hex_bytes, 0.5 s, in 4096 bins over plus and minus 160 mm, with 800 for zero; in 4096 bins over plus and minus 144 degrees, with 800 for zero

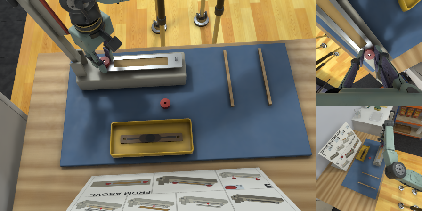R -181 675 443, 1 100 0, -63 0 -78, 26. Camera 1580, -5 91 41, 100 6 0

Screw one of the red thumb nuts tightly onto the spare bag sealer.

8047FE8027FC803B2FD22
